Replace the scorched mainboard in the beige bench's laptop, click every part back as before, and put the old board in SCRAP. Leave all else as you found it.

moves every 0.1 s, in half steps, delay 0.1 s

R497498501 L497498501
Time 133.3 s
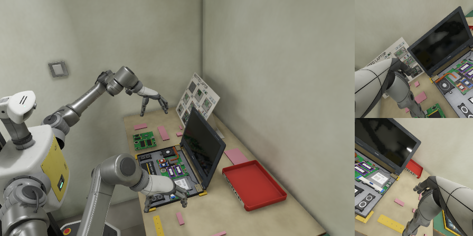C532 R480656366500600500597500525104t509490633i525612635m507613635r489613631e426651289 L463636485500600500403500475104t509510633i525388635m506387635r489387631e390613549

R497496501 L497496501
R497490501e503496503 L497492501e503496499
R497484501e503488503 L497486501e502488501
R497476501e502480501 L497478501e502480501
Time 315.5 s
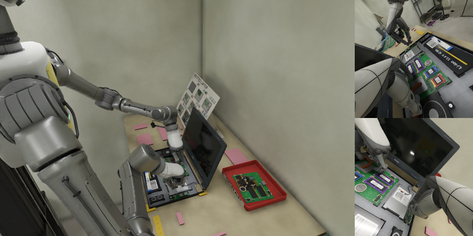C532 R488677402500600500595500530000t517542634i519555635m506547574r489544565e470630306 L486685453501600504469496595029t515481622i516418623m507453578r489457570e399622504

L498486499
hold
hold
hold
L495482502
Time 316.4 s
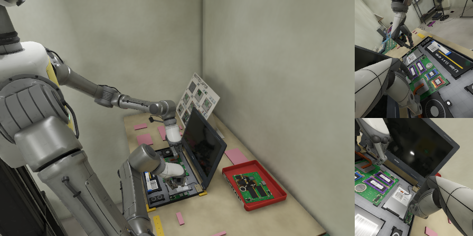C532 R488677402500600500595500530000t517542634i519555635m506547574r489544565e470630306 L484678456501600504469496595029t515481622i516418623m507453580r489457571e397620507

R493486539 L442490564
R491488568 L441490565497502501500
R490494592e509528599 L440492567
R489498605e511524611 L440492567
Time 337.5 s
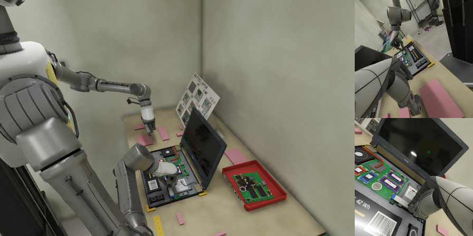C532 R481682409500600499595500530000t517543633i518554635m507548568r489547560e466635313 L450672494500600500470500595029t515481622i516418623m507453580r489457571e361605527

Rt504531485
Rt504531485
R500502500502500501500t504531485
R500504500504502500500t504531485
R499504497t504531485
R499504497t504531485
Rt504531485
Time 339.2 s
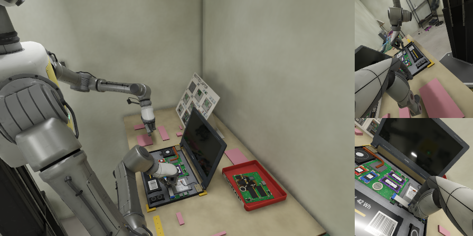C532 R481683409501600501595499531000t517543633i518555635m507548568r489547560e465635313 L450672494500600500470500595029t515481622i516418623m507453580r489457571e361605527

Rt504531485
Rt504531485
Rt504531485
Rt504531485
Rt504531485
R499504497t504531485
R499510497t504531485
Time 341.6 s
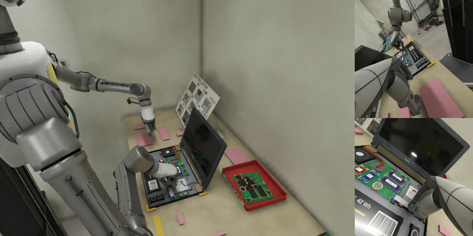C532 R481683409500600501595499531000t517543633i518555635m507548568r489547560e465635312 L450672495500600500470500595029t515481622i516418623m507453580r489457571e360605527

Rt502519493i504480491
Rt500503499i500496499
Rt500499500i500501500
R499496497
Rt500499499i500500499
Ri500501499
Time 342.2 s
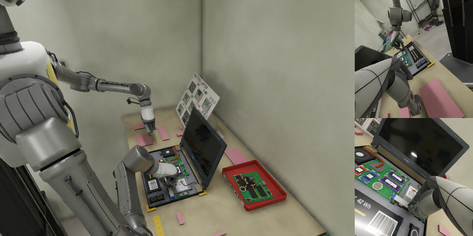C532 R481683409500600501595500530000t517541634i518556636m507548568r489547560e465635312 L450672494500600500470500595029t515481622i516418623m507453580r489457571e360605527

Rt499497499i499506499
Rt499493500i498514499m500499505r500498504
Rt499494501i499514497m500499506r500499505
Rt499497501i499507500m500499508r500499506
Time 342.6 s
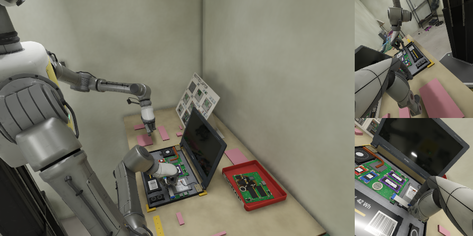C532 R481683409500600500595500530001t517538633i517561635m507548569r489546561e465635312 L450672494500600500470500595029t515481622i516418623m507453580r489457571e360605527

R500494500t500501501i500499501m499500505r500499506
R500484500m499501504
R505476498t500501500m500500502r500498504
R519474498502500496500m500500502r500499502
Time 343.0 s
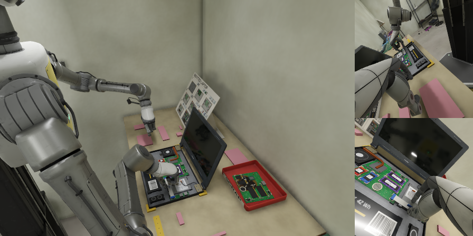C532 R481682409500600500595500530006t516535634i517567635m507547577r489544569e466635313 L450673494500600500470500595029t515481622i516418623m507453580r489457571e361605527

R539478496502500492500m500500502
R562486495503500488500m500500502e532480493
R568494496503500488500e533478491
R553504496504500491500e522484495
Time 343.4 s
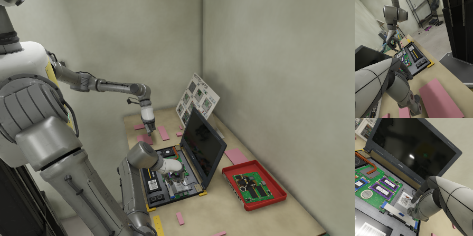C532 R489677409505600502595495530005t516536634i517566635m507547579r489543571e470632312 L450672494500600500470500595029t515481622i516418623m507453580r489457571e361605527

R530506496503502495500
R512504497
R503500499501500498500
hold
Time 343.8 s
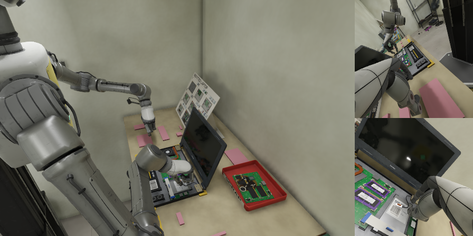C532 R498678408509600503595490530005t516536634i517566635m507547580r489543571e473630310 L450672494500600500470500595029t515481622i516418623m507453580r489457571e360606527

hold
R491500509495496497500
R484504521488492497500
R480504528485488495500
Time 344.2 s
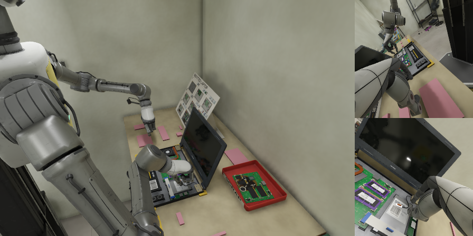C532 R497678409510599502595490531005t516536634i517566635m507547580r489543571e473630312 L450672494500600500470500595029t515481622i516418623m507453580r489457571e360606527

R480506528483488494500
R485508519489492495500
R491510509495496497500
R496512500
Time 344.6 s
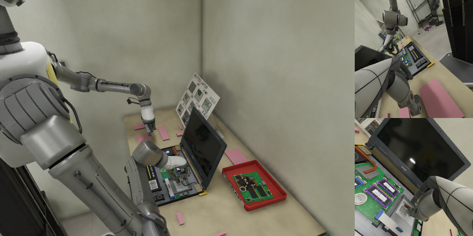C532 R494680415514599492592490539005t516536634i517566635m507547580r489543571e474633320 L450673495500600500470500595029t515481622i516418623m507453580r489457571e360606527

R498514499
R499510497
hold
hold
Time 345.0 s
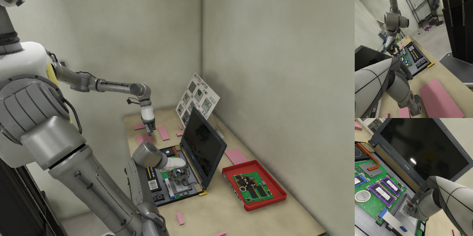C532 R493683415514599492591490540005t516536634i517566635m507547580r489543571e473633321 L450672494500600500470500595029t515481622i516418623m507453580r489457571e360606527

hold
Rt500503500i500497500
Rt500504500i500496500
Ri500496500
Rt501504500i501495500
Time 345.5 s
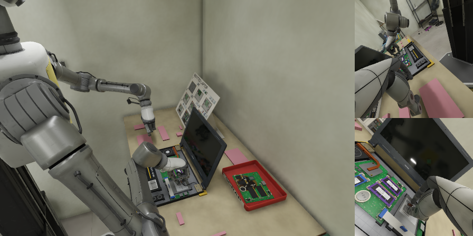C532 R493683415514599492591490540000t517538634i517563635m507547580r489543571e473633321 L450673494500600500470500595029t515481622i516418623m507453580r489457571e360606527

Rt501504500i501496500
Ri501495500
Rt500504500i500495500
Ri500497500
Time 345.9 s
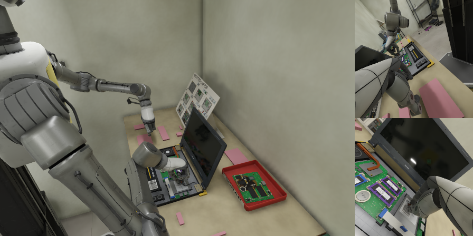C532 R493683415514599492591490540000t517542634i518559636m507547580r489543571e473633321 L450673494500600500470500595029t515481622i516418623m507453580r489457571e360606527

Rt500506498i501493497
Rt502518492i504481491m500500497r500500498
Rt504530485i506472484r500500497
Rt504533483i506471483m500500496r500500497
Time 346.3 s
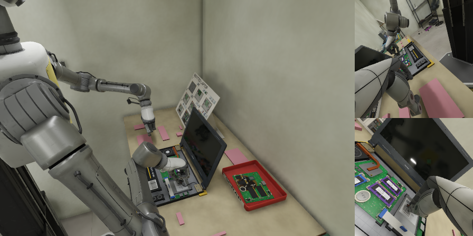C532 R493683415514599492591490540000t517542634i518555636m507547579r489543571e473633321 L450673494500600500470500595029t515481622i516418623m507453580r489457571e360606527

Rt504532484i507469483m500500497r500500497
Rt503531485m500500497r500500497
Rt503530485m500500497r500500497
Rt503530485i507468482m500500497r500501497
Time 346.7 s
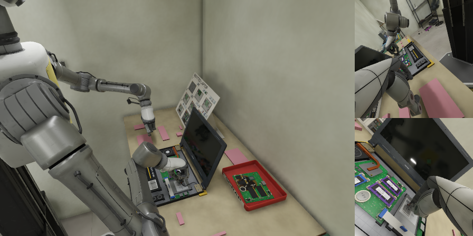C532 R493683415514599492591490540000t518545633i518556635m507547574r489544566e473633321 L450673494500600500470500595029t515481622i516418623m507453580r489457571e360606527

R498494499t503530485m500500497r500501497e509494504
R498488499t503530485m500500497r500501497
R501482498t503530485m500500497
R501478498t503530485m500501497r500501498
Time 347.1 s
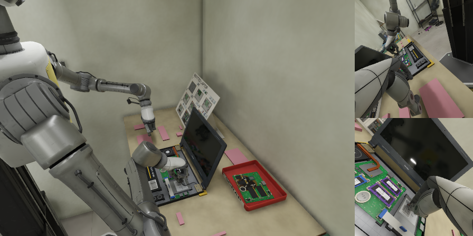C532 R493682415514599492591490540000t518545633i518556635m507547571r489545562e474632321 L450672494500600500470500595029t515481622i516418623m507453580r489457571e360605527

R499482497t503530485
R499490497t503530485m500501499r500502499
R499496497t503530485
Rt503530485
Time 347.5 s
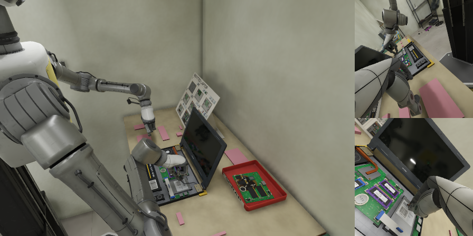C532 R493679415514599492591490540000t518545633i518556635m507548568r489546560e475632321 L450673494500600500470500595029t515481622i516418623m507453580r489457571e360605527

Rt503530485
R501500507502502501500t503530485
R506500525505504503500t503530485
R512500541508506502500t503530485
R514502551510508502500t503530485
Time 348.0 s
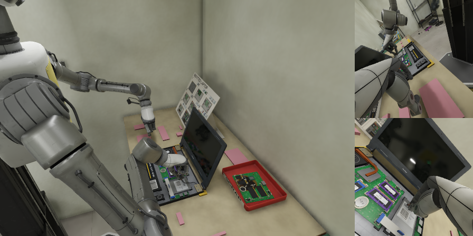C532 R494679417513599493592490538000t518545633i518556635m507549568r489547560e474633323 L450672494500600500470500595029t515481622i516418623m507453580r489457571e360605527

R515502553512508503500t503530485e504506544
R515502553514508504500t503530485
R513504543512506503500t503530485
R507514523505504503500t503530485
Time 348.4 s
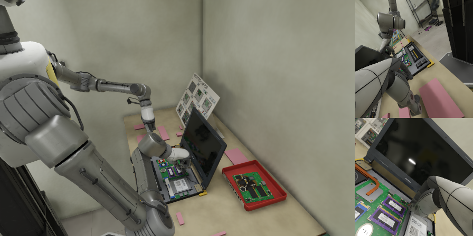C532 R497679429511599500594490532000t518545633i518556635m507549568r489547560e474634332 L450673495500600500470500595029t515481622i516418623m507453580r489457571e360605527

R502514510t503530485
Rt503530485
R499500497503500499500t503530485
R499498497t503530485
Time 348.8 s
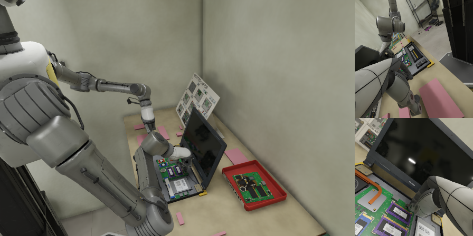C532 R498682433509600502595490530000t518545633i518556635m507549568r489547560e474635335 L450673494500600500470500595029t515481622i516418623m507453580r489457571e360605527

Rt503530485
Rt502530485
R499500497t502530485
R501504498t502530485
R501506498t502530485
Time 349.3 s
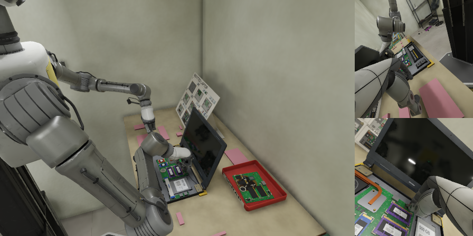C532 R499682433510599503595490530000t518545633i518556635m507549568r489547560e473635335 L450673495500600500470500595029t515481622i516418623m507453580r489457571e360605527

R501506498t502530485
Rt502530485
R499502497t502530485i507468481
Rt502530485
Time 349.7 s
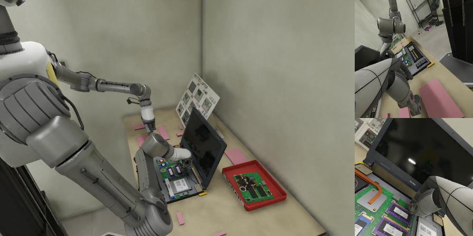C532 R499683433510599503595490530000t518545633i518556635m507549568r489547560e473636335 L450673495500600500470500595029t515481622i516418623m507453580r489457571e360605527

Rt502530485
Rt502530485
Rt502530485
Rt502530485
R499502497t502530485
R499504497t502530485
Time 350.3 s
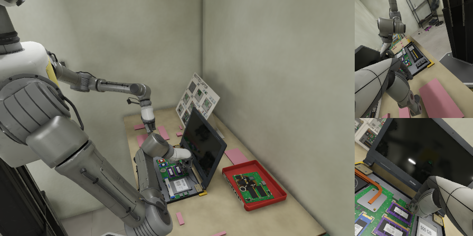C532 R499683433510599503595490530000t518545633i518556635m507549568r489547560e473636335 L450673495500600500470500595029t515481622i516418623m507453580r489457571e360605527

R499508497t502530485
R499516497t502530485
R499522497t502530485
R499526497t502530485
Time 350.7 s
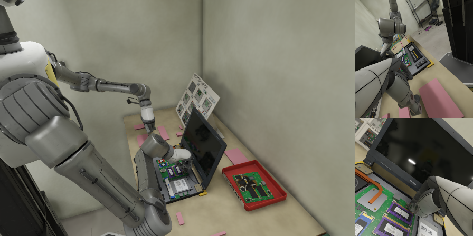C532 R499684433510599503595489530000t518545633i518556635m507549568r489547560e473636335 L449672494500600500470500595029t515481622i516418623m507453580r489457571e360605527

R499528497t504530485i507469483
Rt504530485
Rt504530485
Rt504529485i507468482
Rt504529485
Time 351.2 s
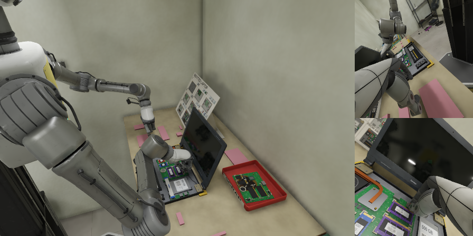C532 R499684433511599504595489530000t518546633i518556635m507549568r489547560e472636335 L449672494500600500470500595029t515481622i516418623m507453580r489457571e361606527

R502522496t504529485
R502514496t504529485e506496501
R502506496t504530485
R501498498t504530485
R499494497t504530485
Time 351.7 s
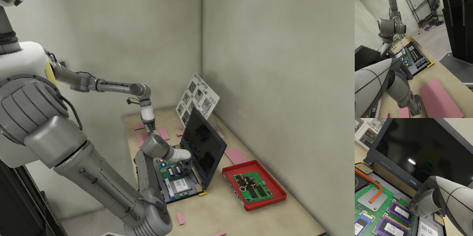C532 R499684433510599503595489530000t518545633i518556635m507549568r489547560e474635335 L450673495500600500470500595029t515481622i516418623m507453580r489457571e361606527

R499494497t504530485
Rt504530485
Rt504530485
Rt504530485
Rt504530485
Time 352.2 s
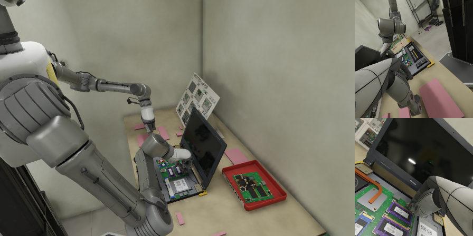C532 R499684433510599503595490530000t518545633i518556635m507549568r489547560e473635335 L450672495500600500470500595029t515481622i516418623m507453580r489457571e360605527

Rt504530485
R499494497t504530485
Rt504530485
Rt504530485
Rt504531485
Rt504531485
Rt501516494i503483493
Rt500500499i500499500
Rt500499500i500501500
hold
Rt500500499i500500499
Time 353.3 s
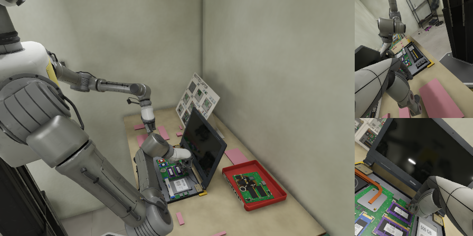C532 R499683433510599503595490530000t517543634i518558636m507549568r489547560e473635335 L450672495500600500470500595029t515481622i516418623m507453580r489457571e360605527

Rt500500499i500501499
Rt499496499i499505499m500500501
Rt499490500i499510499m500501504r500498505
Rt498490501i498511501m500499507
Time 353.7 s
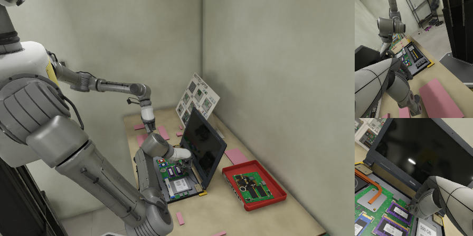C532 R499683433510599503595490530000t517542633i518559635m507549568r489547560e473635335 L450673494500600500470500595029t515481622i516418623m507453580r489457571e360605527

Ri499507501m500499504r500499506
Rm500498506r500499506
Rt499496501r500499505
R499492497m500499504
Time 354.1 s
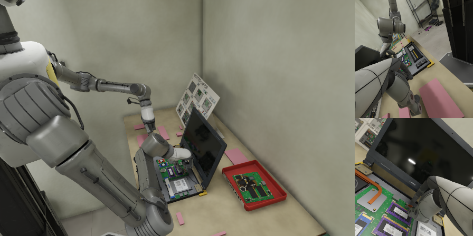C532 R499683433510599503595490530008t516534633i516570635m507547576r489544569e474635335 L450673495500600500470500595029t515481622i516418623m507453580r489457571e360605527

R499480497t499495501m499500502r500499502
R496468489t500498501m499501502
R489462475499498502500
R478464452498498504500t500501500e505492460
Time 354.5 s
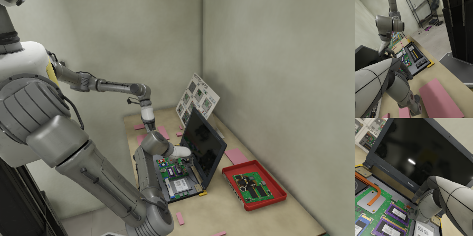C532 R498680432510599503595490530012t515530634i516570635m507547579r489543571e474635334 L450673495500600500470500595029t515481622i516418623m507453580r489457571e360605527

R465470427497498505500m500500501e497492435
R457474407497496507500e487490417
R452476399497496507500t500501500e483486408
R455476402498496508500e484480411
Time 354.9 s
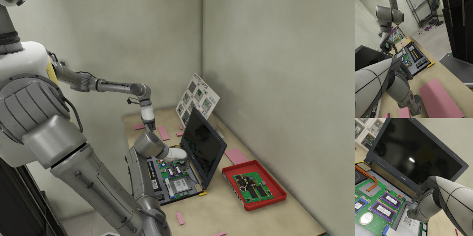C532 R492673419506600502594494532011t515531635i516570635m506547580r489543571e473633321 L450673495500600500470500595029t515481622i516418623m507453580r489457571e360605527

R456478409497498507500e483478417
R463482423497498505500e483478431
R471486443497498505500e487480448
R482492463e495486469
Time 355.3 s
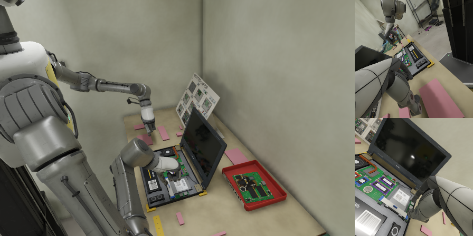C532 R482668399501600501594498535011t515532635i516570635m507547580r489543571e468628301 L450672494500600500470500595029t515481622i516418623m507453580r489457571e361605527

Re499494488
hold
hold
hold
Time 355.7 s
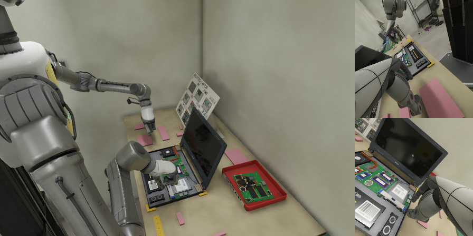C532 R481667396500600500594500535010t515532635i516570635m507547580r489543571e468627299 L450672494500600500470500595029t515481622i516418623m507453580r489457571e361605527

hold
hold
hold
hold
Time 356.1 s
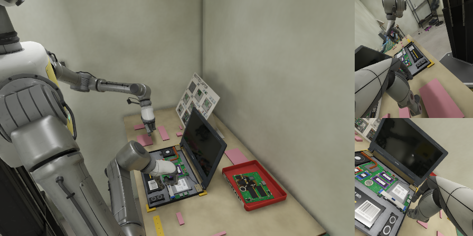C532 R481667396500600500594500535010t515532635i516570635m507547580r489543571e468627299 L450672494500600500470500595029t515481622i516418623m507453580r489457571e361605527

hold
R499498497
hold
hold
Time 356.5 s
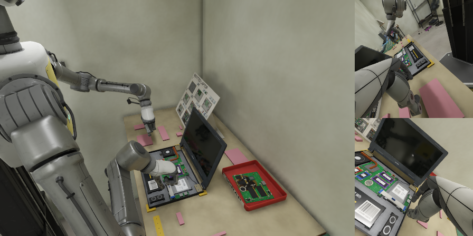C532 R481667396500600500594500535010t515532635i516570635m507547580r489543571e468627300 L450673494500600500470500595029t515481622i516418623m507453580r489457571e361605527

done
